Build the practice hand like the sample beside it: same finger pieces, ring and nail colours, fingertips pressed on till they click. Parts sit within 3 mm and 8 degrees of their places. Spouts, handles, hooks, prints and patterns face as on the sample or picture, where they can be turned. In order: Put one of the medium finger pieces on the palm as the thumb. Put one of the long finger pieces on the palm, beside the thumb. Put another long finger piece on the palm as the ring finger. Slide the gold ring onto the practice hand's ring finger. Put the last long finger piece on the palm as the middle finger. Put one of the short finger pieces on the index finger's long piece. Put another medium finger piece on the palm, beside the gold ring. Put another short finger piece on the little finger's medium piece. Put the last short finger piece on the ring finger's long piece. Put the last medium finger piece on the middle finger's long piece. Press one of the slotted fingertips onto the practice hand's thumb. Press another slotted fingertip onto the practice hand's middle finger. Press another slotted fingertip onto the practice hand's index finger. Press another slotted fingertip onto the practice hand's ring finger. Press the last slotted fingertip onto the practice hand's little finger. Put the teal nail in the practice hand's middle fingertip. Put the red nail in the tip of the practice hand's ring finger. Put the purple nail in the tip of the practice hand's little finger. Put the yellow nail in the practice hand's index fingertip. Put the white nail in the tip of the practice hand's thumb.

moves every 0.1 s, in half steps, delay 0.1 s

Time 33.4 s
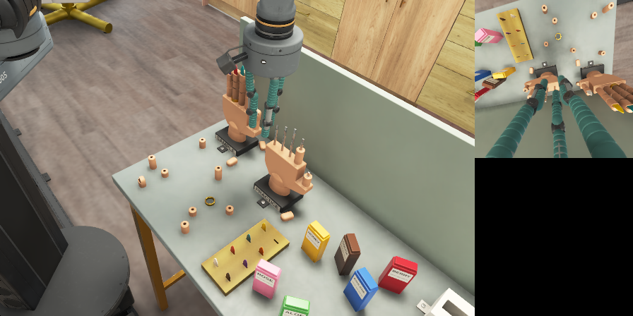C545 R519622392500600499406501533027e471514390

R437582526
R442576523
R454562518
R465548513
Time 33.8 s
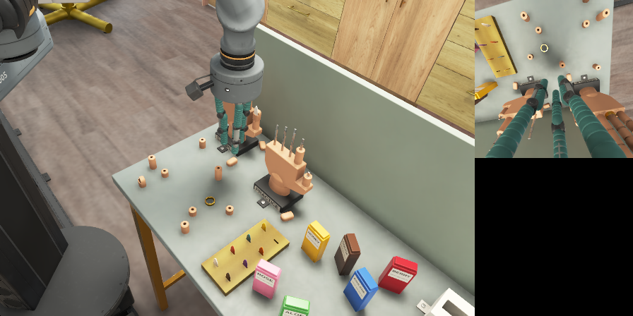C545 R505640398500600499406500533027e473517394

R474542510
R480538508
R488532505
R496526501
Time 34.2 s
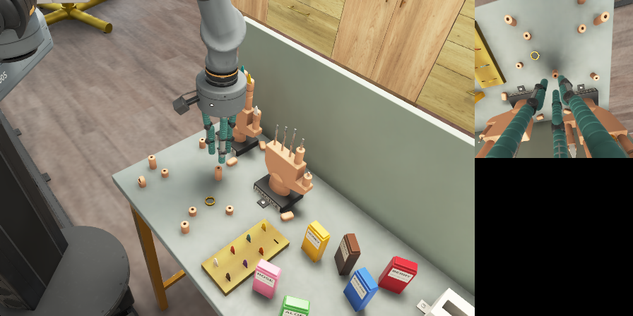C545 R499650400500600499406500533027e476522396

R500514500
hold
hold
hold
hold
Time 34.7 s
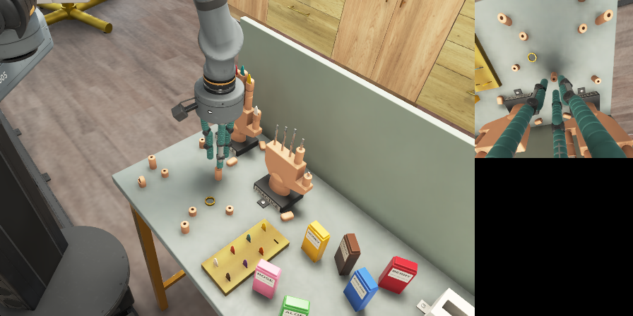C545 R499653400500600499406500533027e477525397

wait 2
R500512500
R500524500
R500532500
R500532500
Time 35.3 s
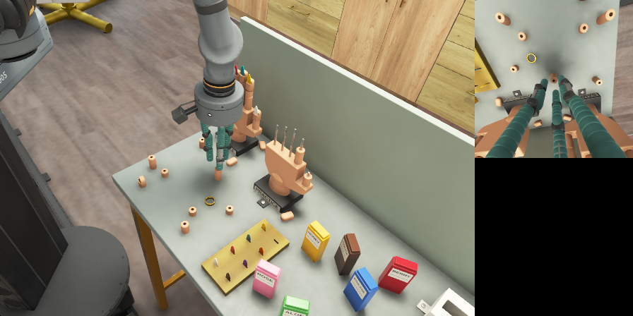C545 R498656400499600499406500533027e478527397

R500526500
R500520500
R500510500501502499500
hold
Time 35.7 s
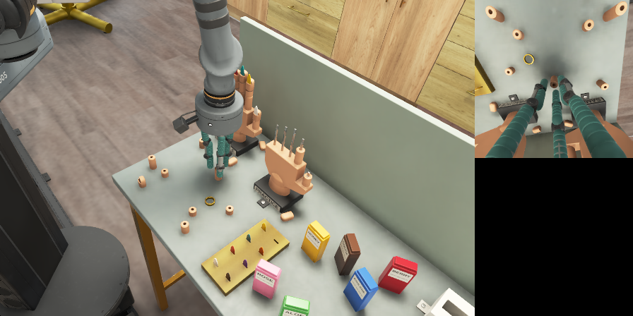C545 R499662400499600499406500533027e481532397

R500500500
R500500500500500500485
hold
R500500500
hold
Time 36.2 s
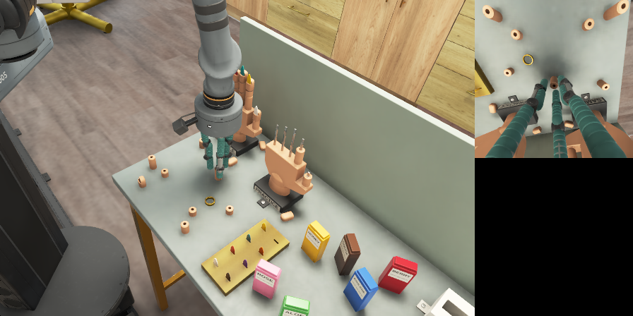C545 R499662400500600500406500534027e481532397

hold
hold
hold
hold
hold
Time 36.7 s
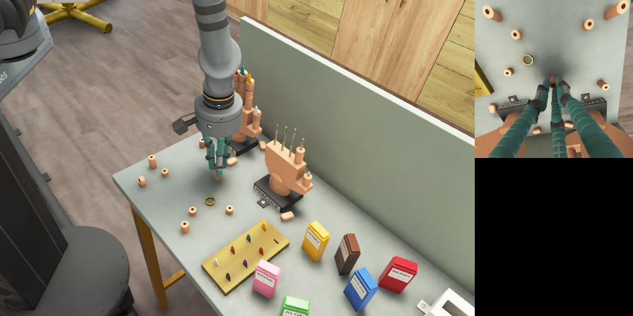C545 R499662400500600500406500534017e481532397

hold
R500500500500500500494
hold
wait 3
R500482500
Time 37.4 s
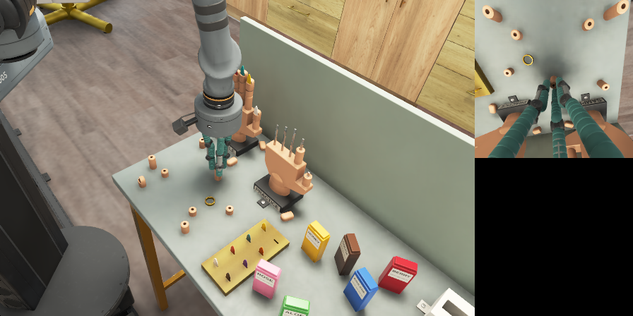C545 R499662400500600500406500534016e481532397

R500462500
R503434500
R509412498
R517404495
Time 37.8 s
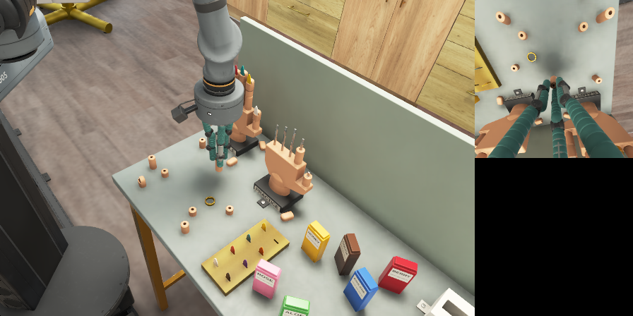C545 R499651400501600500406500534016e477525396

R527404494
R540406490
R551412488
R563420486
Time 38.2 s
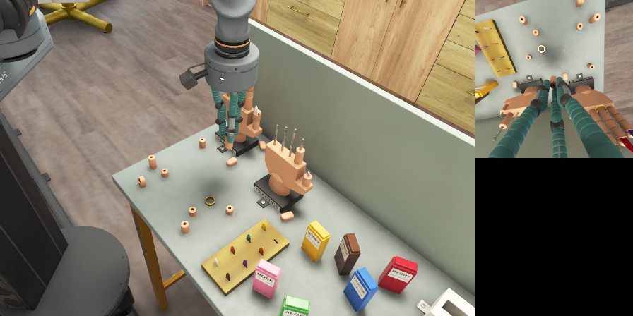C545 R506630398500600500406500534016e469512393

R570426485
R574432483
R576438482499498499500
R566450483
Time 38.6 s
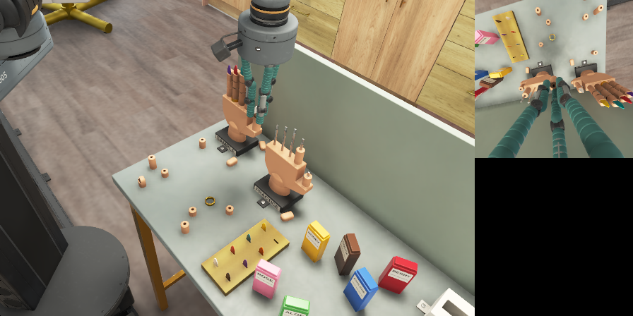C545 R521614395500600500406500534016e469511391

R554464485
R543476490
R534486493
R523500495
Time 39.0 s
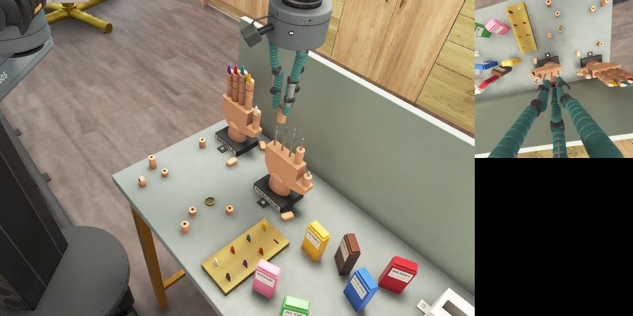C545 R532607392500600499406500534016e474517391

R510512499
hold
R500504500
hold
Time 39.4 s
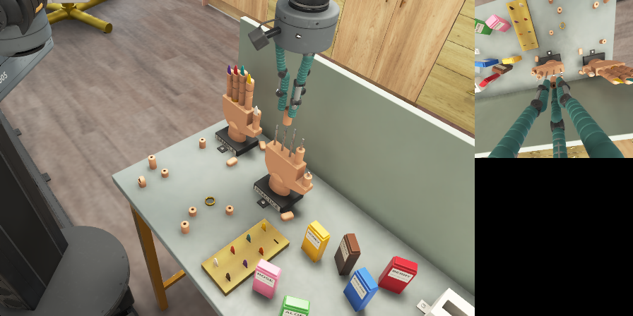C545 R534608391500600499406501533016e477520391

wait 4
R500502500
R500506500
R500510500
R500510500
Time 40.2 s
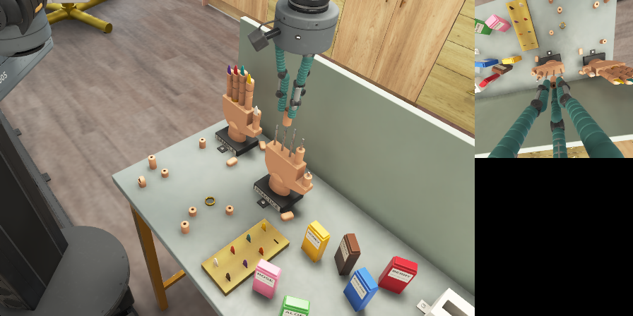C545 R534609391500600499406501534016e477520391

R500510500
R500510500
R500510500
R500510500
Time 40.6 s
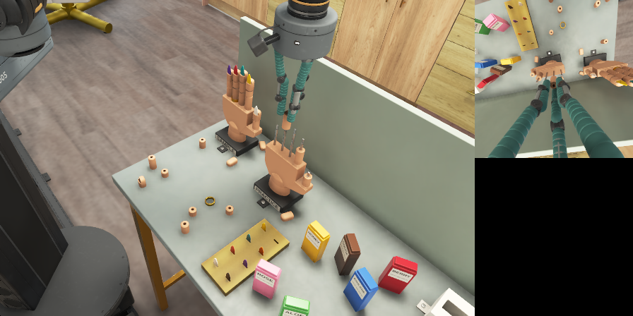C545 R534611391500600499406501533016e477520391

R500510500
R500510500
R500508500
hold
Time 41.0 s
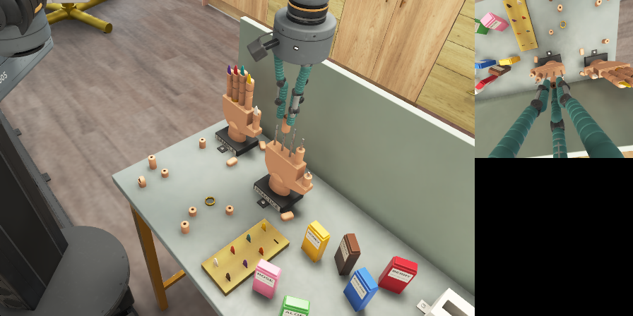C545 R534614391500600499406501534016e478521391

hold
hold
R500510500
R500522500
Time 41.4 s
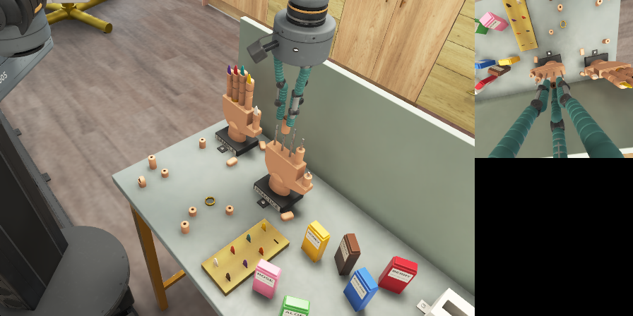C545 R534614391500600499406501533016e478521391

R500532500
R500538500
R500540500
R500538500
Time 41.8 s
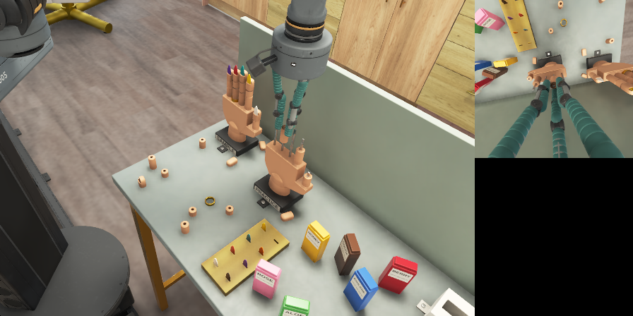C545 R534622391500600499406501533016e479524391

R500528500
R500520500500500500510
R500510500500500500505
hold
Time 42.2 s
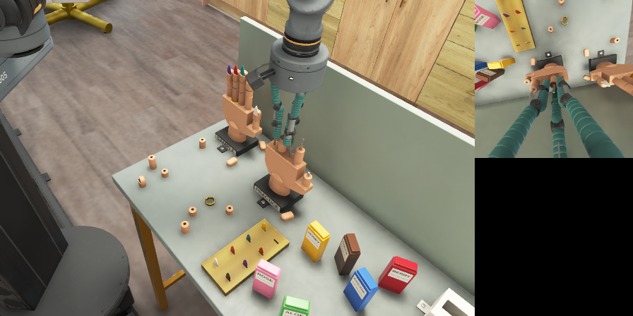C545 R534627391500600499406501533021e481527391

hold
hold
hold
R500482500
R500462500
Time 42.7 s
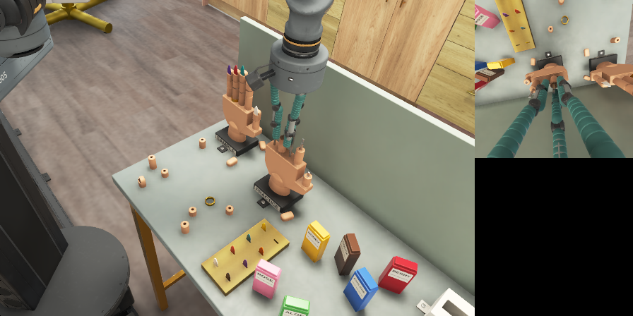C545 R534627391500600499406501533022e481527391

R500446500
R494438500
R478450493
R457472488500500503512
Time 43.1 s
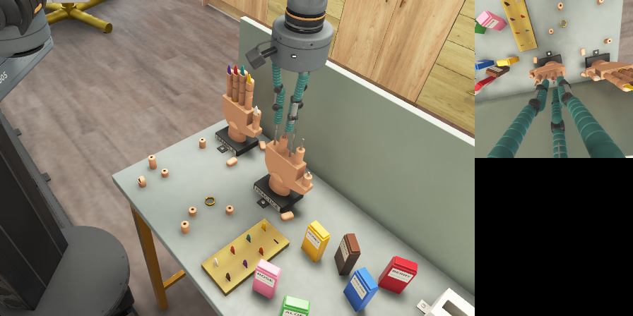C545 R533615391501600499406501533022e478522391

R440504482
R430532480
R427556480
R429570481
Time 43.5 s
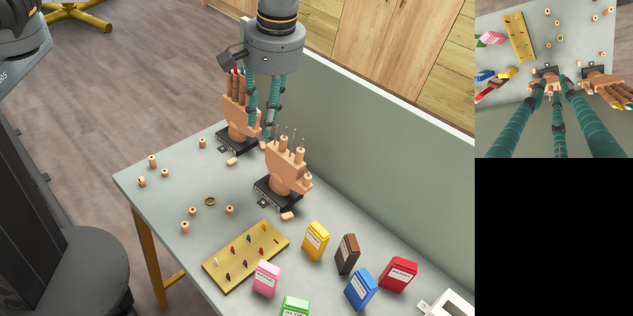C545 R520618388500600499406500533034e471513387

R433580483
R438582483
R443582485
R448578485
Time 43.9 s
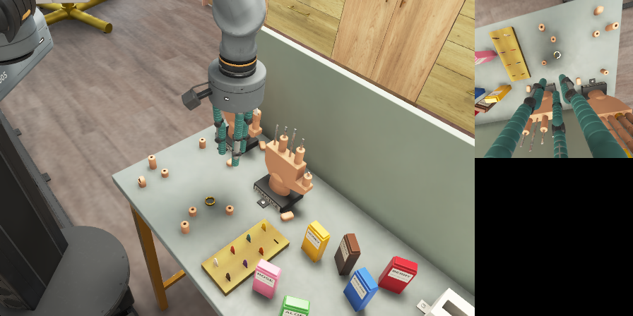C545 R505636384500600499406500533034e470514384

R457566488
R468552492
R478544493
R483540494
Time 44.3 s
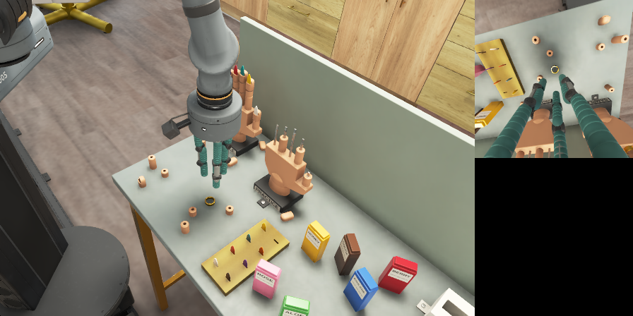C545 R496649382500600500406500533034e474520382

R486540497
R490538498
R497532500
R500524500
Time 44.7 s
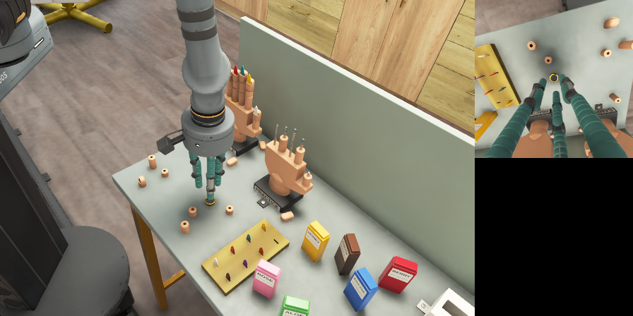C545 R494658381499600500406499533034e478527381

R500514500
R500504500
hold
hold
hold
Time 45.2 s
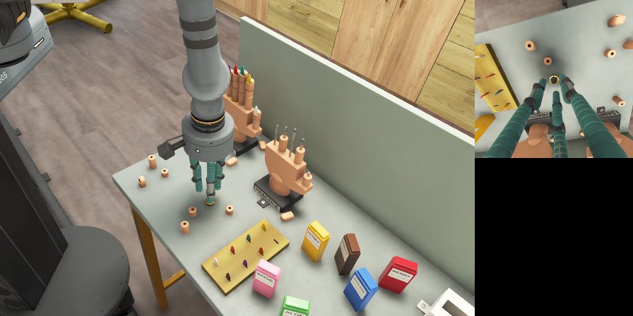C545 R494661381500600500406500533034e479530381

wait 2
R501510501
R501522501
R501530501
R499532501
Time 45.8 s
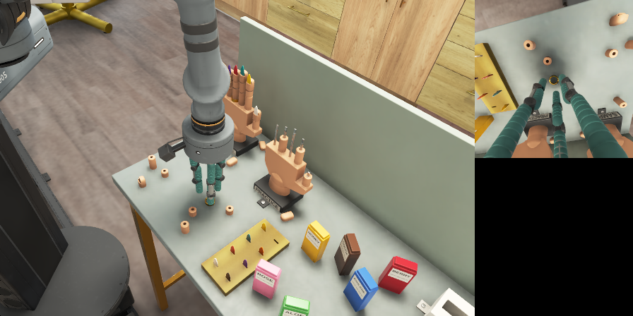C545 R494663381500600500406500533034e480532381

R500528500
R500520500
R500510500
hold
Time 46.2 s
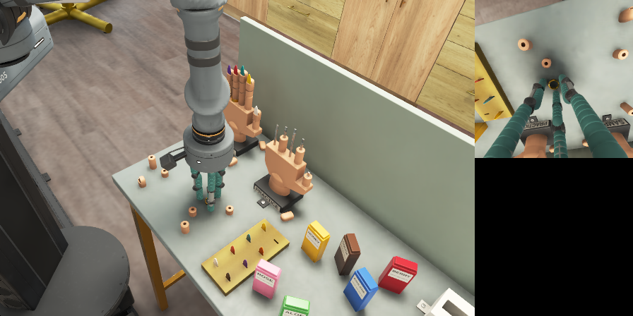C545 R494669381499600500406499533034e482537382

hold
R500500500500500500486
hold
hold
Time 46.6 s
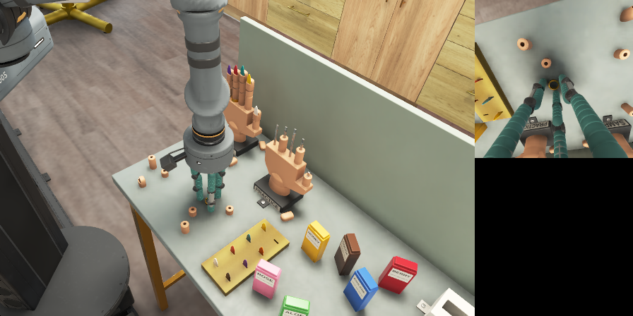C545 R494669382500600500406500533033e482538382

hold
hold
hold
R500500500500500500495
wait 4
R500482500
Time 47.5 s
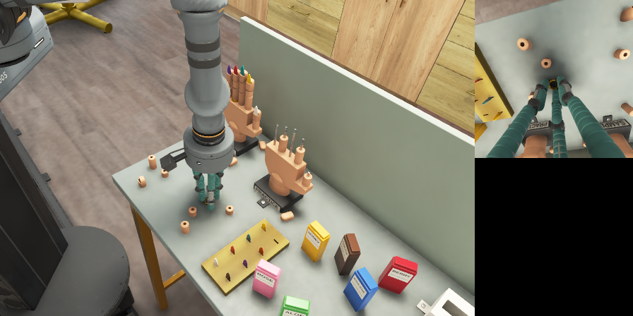C545 R494669382500600500406500533023e482538382

R503462500
R511434503
R524414508
R535406511
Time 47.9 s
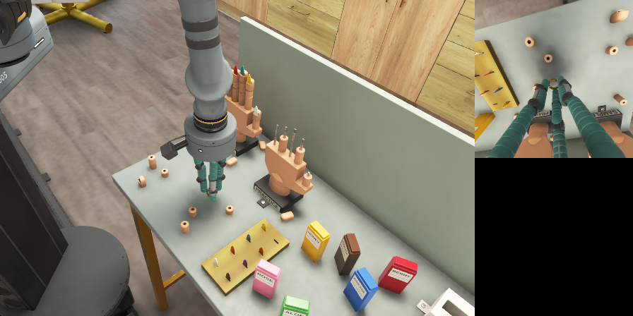C545 R496658382500600500406500533023e479530382

R543408512
R550408513
R553410514
R553410514
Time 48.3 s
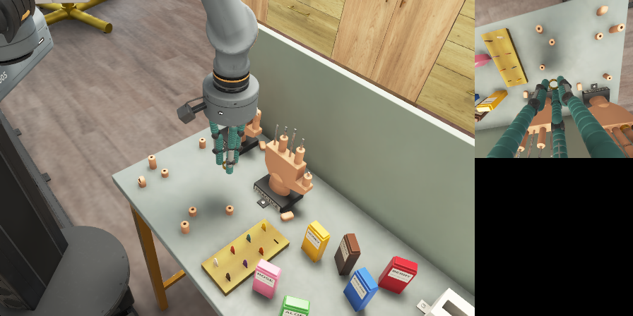C545 R506638384500600500406500533023e473517384

R555412515
R560414515
R564420517
R566438518
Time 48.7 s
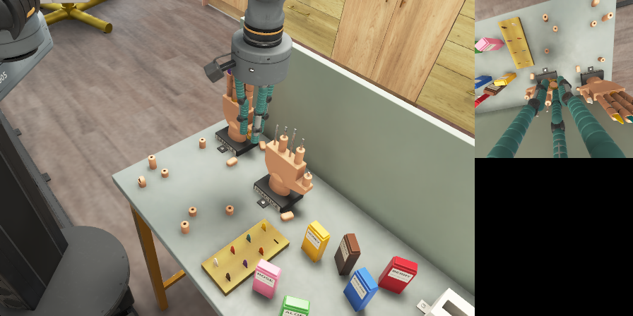C545 R518619387500600499406500533023e469512386

R567460517
R560488515
R549510512
R531520507
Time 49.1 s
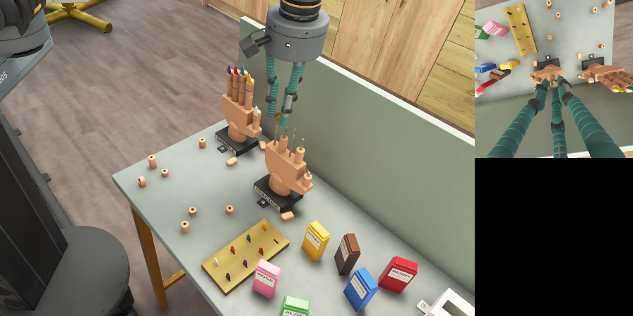C545 R531612391499600499406499534023e475518390

R513522502
R503514500
hold
hold
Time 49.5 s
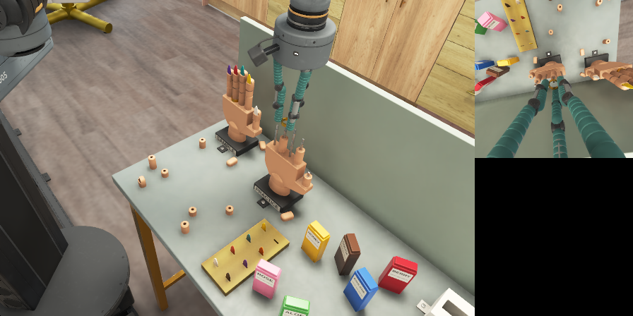C545 R534616391500600499406500534023e478523391

hold
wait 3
R500508500
R500518500
R500528500
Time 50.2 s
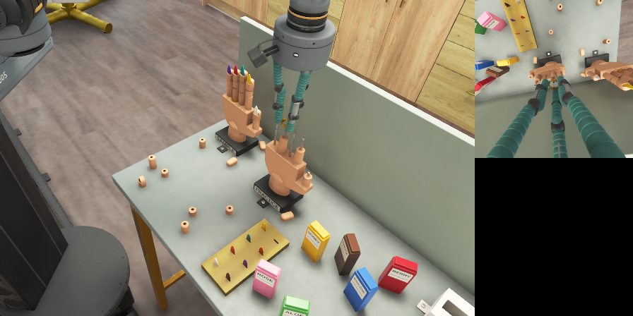C545 R534617391499600499406500534023e479523391

R500534500
R500530500
R500524500
R500520500
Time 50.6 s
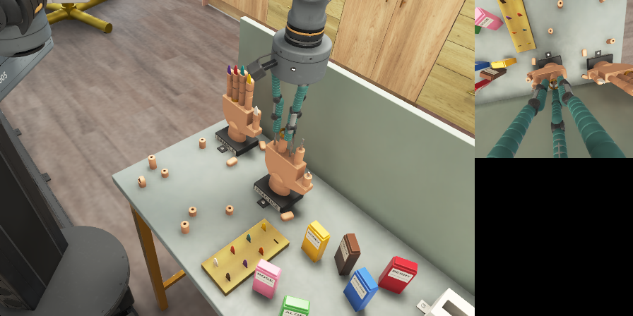C545 R534623391499600499406500534023e480526391

R500514500
R500508500
hold
hold
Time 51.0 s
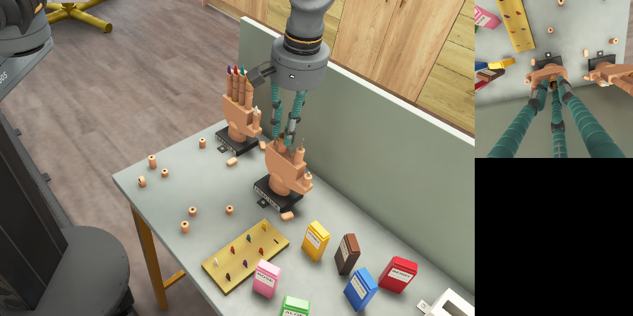C545 R534626391500600499406500533023e481527391

hold
R500510500
R500522500
R500530500
R500532500
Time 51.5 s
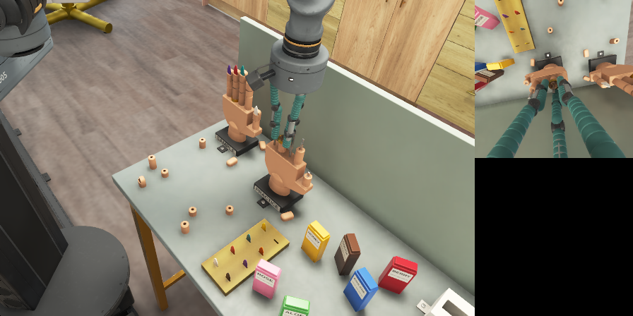C545 R534628391499600499406500534023e481528391

R500528500
R500520500499500499510
R500510500499500499505
R500502500
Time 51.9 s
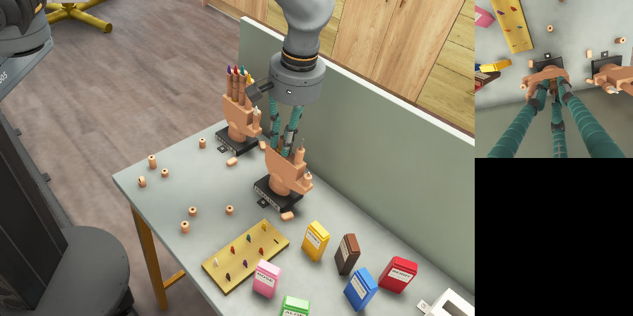C545 R534634391500600499406500533024e483531391

hold
hold
hold
R500482500
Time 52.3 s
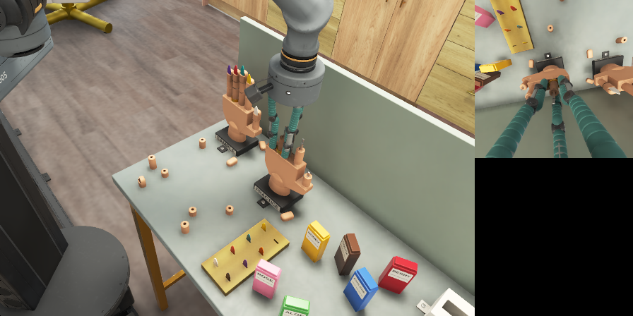C545 R534635391500600499406500533028e483531391

R500460500
R499436501
R499422501
R500428500
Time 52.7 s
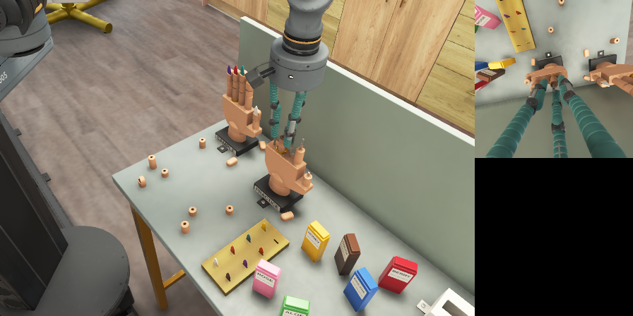C545 R534624391500600499406501533028e481527391

R494450500
R474478505501500501500
R450502511
R424522515
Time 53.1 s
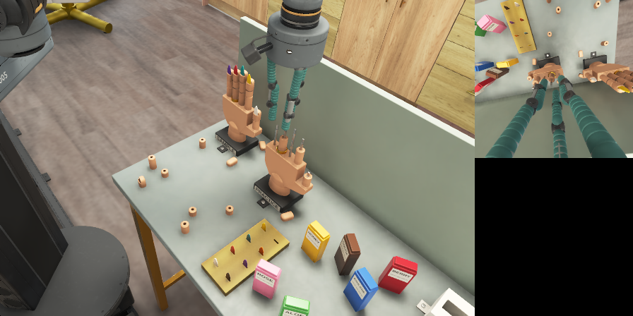C545 R530616392500600499406500533028e476520391

R407534520
R402540520
R402542520
R402544520
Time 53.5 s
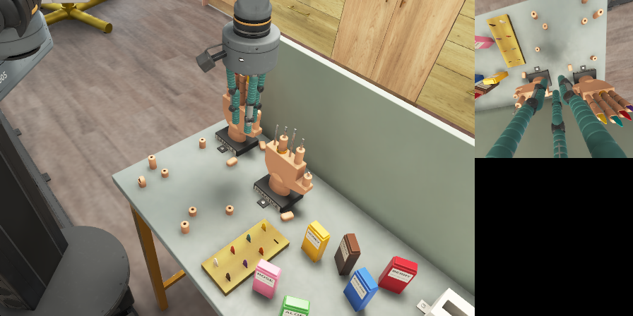C545 R510623397501600499406501533028e468510392

R402544520
R402542520
R403542521
R403542521
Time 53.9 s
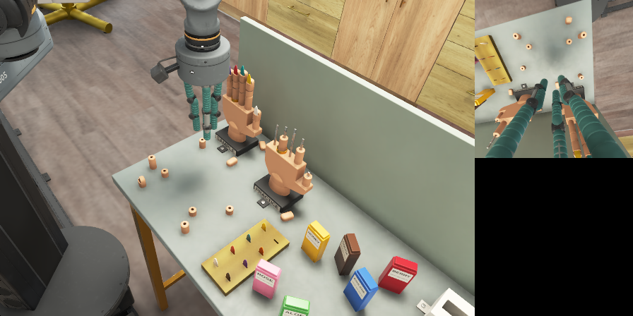C545 R489633401501600499406501533028e463506395

R407542520e493516525
R422536515e493516522
R436530510
R446526512
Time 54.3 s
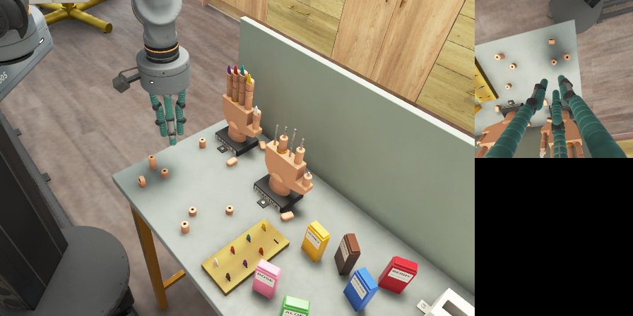C545 R470641405500600500406500533028e462508402

R451526512
R454526512501502501500
R461528508
R469528504
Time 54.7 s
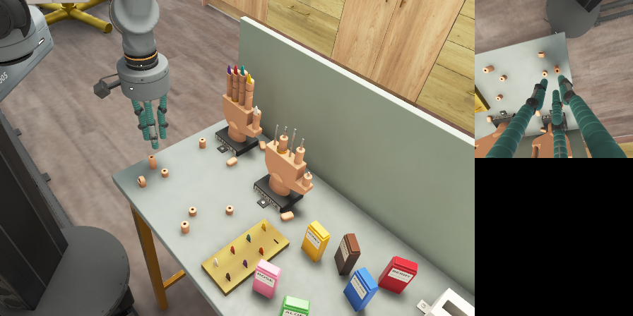C545 R460647408500600500406500533028e462513409

R481526503
R493524504
R499514501
hold
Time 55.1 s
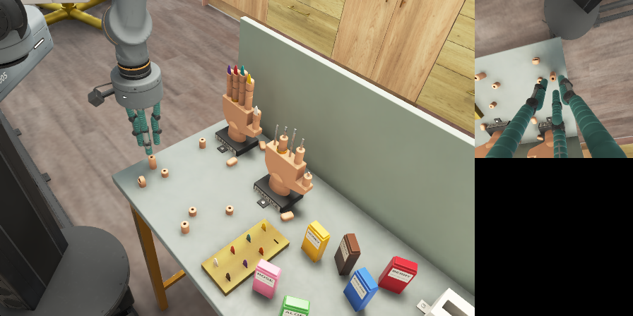C545 R456652409500600500406500534028e463520413

R501500499
Re448494467
hold
hold
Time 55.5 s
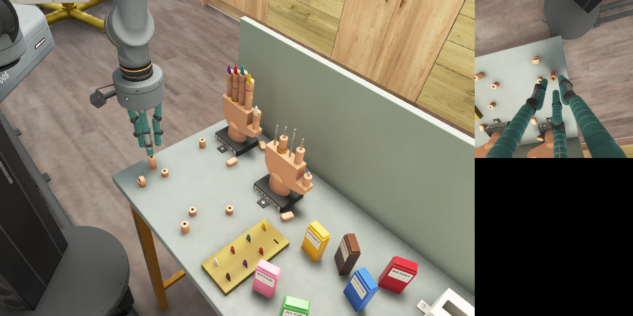C545 R457653409500600500406500534028e460520411

hold
Re479502486
hold
hold
